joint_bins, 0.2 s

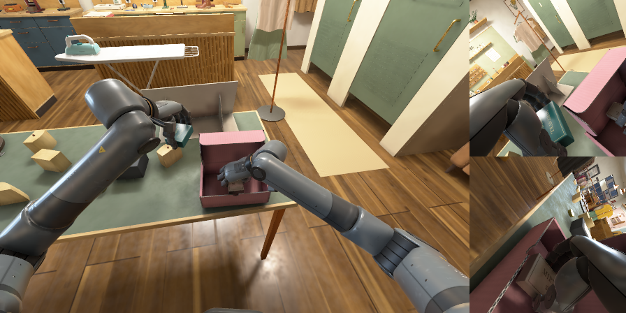R joints 35 31 -47 104 57 -61 -48, 546 24 63, 37 4 -93, -15 99 -1, 51, tips 17 12 124, 26 79 125, 6 79 124, -15 71 121. L joints 24 49 -16 134 35 -85 39, 552 185 285, 21 -4 -98, -96 19 -21, 71, tips 18 -2 124, 27 -89 125, 6 -90 125, -16 -90 121. Torso joints 669. Base. Head 3 46. Camera 131 4 625, 70 3 -72, 5 -100 0

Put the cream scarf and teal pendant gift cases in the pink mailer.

126 125 124 117 129 134 123 96 128 128 128 128 128 128 128 128 128 128 128 128 128 128 128 128 128 128 128 148 128 128 128 129 127 128 128 128 128 128 128 128 128 128 128 128 128 128
